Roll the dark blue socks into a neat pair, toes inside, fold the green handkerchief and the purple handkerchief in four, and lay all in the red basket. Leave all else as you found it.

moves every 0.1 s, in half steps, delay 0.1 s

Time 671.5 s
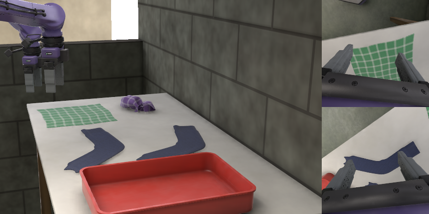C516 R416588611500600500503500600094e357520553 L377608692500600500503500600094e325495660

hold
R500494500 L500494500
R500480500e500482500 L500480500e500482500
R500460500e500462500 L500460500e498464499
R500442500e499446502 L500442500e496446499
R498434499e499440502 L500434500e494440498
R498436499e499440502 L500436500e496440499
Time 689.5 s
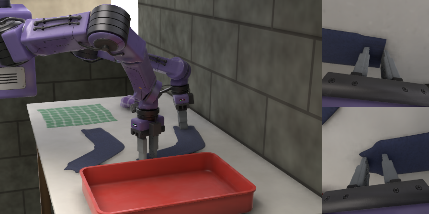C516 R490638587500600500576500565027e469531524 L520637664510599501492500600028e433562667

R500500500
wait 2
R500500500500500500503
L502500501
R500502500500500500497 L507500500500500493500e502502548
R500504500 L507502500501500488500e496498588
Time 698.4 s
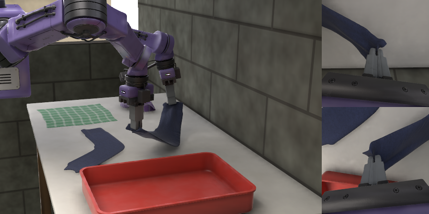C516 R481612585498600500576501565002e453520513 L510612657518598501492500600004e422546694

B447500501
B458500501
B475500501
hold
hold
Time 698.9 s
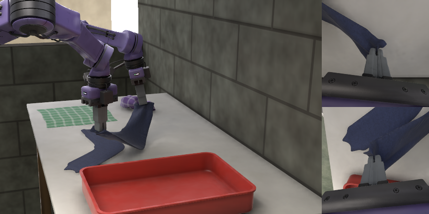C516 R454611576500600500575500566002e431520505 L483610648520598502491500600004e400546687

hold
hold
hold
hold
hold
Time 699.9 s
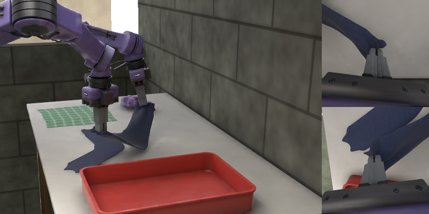C516 R455611577499600500575501566002e431520505 L484611649519598501491500600004e400546687

R493500495500482500500 L448500504499482509500
R489500492500470500500 L411500508497470515500
R484500488500462500500 L384500510494462518500e467476567
R479500488500458500500e491514479 L367500510494456523500e459474571
R478506489500456500500 L360504510493454524500e454478571
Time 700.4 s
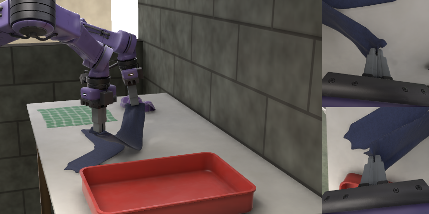C516 R454611576499600500567500574002e431520504 L474611649514599502479501598004e396543693

R473524493500460500500 L365524509494458523500e455484563
R467544498500468500500 L377546507496466519500e458498556
R460570511496480502500 L393574505498478513500e467518543
R458586524492490504500 L412594503
R463586538481496509500 L432598503
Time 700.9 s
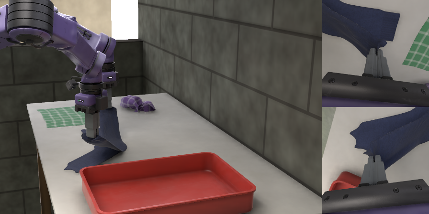C516 R449616575499600500547501588002e431524502 L450616651502600500456500590004e388541705

R475576546473498513500 L447590502e487540515
R488560548470500515500 L463572503e487536511
R497550545470500515500e547522627 L474556501e493532507
R502540541473500513500 L484540501
R506536533477500511500 L490534500
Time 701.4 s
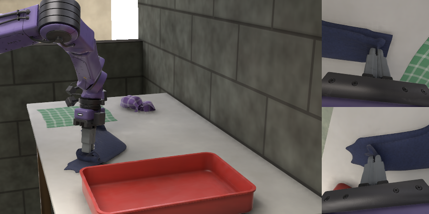C516 R444631582492598483545518588002e442526525 L439632651500600500454500589004e385548708

R505522523486500510500 L494522498
R504512515
hold
hold
hold
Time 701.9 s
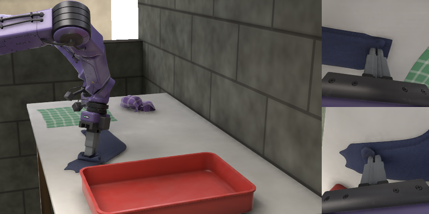C516 R445635587486595474543530585002e445530537 L438637651500600500454500589004e385550708

hold
R500500500500500500527 L500502500499500502537
L498500499
R497500500
R497496500 L497498500
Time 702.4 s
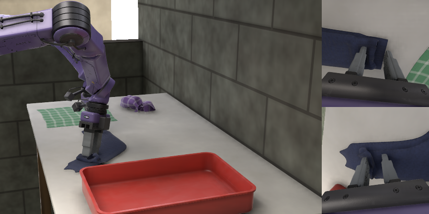C516 R445635587486595474543530585029e445530537 L438637651500600500454500589040e385550708

R499480502 L495490511
R502464501501500498500 L490480520
R502458497510500493500 L488464531
R497460488522500486500e482474423 L483448534e467474533
R490466473538500478500 L474428543500502500500e457466543
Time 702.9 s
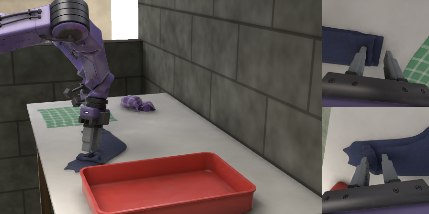C516 R445631587488596476544527586029e444527536 L436634654500600500454500589041e384548710

R482468460547500475500 L464412553500510500500e439460550
R475476455540500479500 L443414570500530500500e412462565
R473486456 L421426586500552500500e391472570
R473496459511500495500 L403440600500570500500e363484574
R478504459 L395448609500580500500e350494565
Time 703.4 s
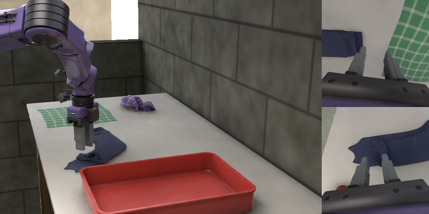C516 R442626579500600499545500589029e436525511 L427619665500600500469500595041e371542720

R481512462 L391452611502584501500e337502556
R482516460 L389452607502586501500
R486524465 L390458608502586501500
R487530473 L392468612502584501500
R492538484 L396478615500582503500
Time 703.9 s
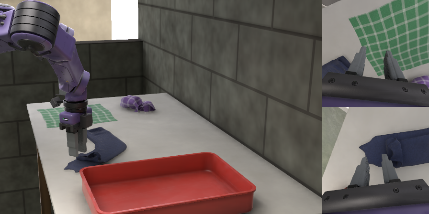C516 R438628572500600500545500589029e432527502 L407609686501600500523500597041e340542731

R496544492 L401484611500580503500
R500542497 L414488596500570503500
R500538497 L431492576502556501500
R501530498 L454494551502536501500
R501526498 L475498529502520501500
